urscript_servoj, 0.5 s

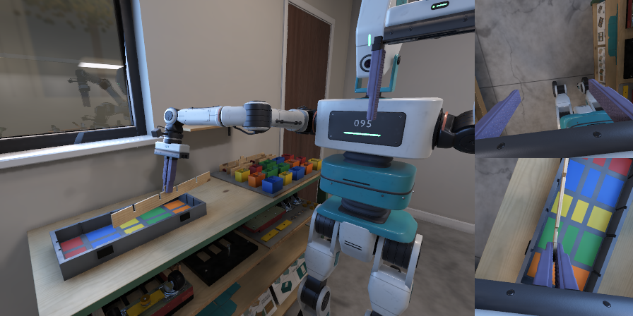R joints 98 -4 94 76 -84 -87 -84, 535 -507 134, 25 5 -97, 20 -98 0, 5. L joints 152 23 -124 79 -36 100 -136, 416 150 412, 0 0 -100, 0 -100 0, 128. Torso joints 386. Base. Camera 890 186 443, -70 -67 -26, -69 72 -2
servoj([1.7091, -0.0654, 1.6466, 1.3315, -1.4622, -1.5129, -1.4722]) # right
rq_move(244) # right
servoj([2.6564, 0.3958, -2.1581, 1.3873, -0.6258, 1.7464, -2.3714]) # left
rq_move(0) # left
set_torso([0.386])
set_base([0.000, 0.000, 0.0000])

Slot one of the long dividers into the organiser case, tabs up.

servoj([1.7098, -0.0661, 1.6465, 1.3342, -1.4614, -1.5128, -1.4741]) # right
rq_move(254) # right
servoj([2.6577, 0.3966, -2.1579, 1.3894, -0.6259, 1.7454, -2.3705]) # left
set_base([0.033, 0.000, -0.0002])
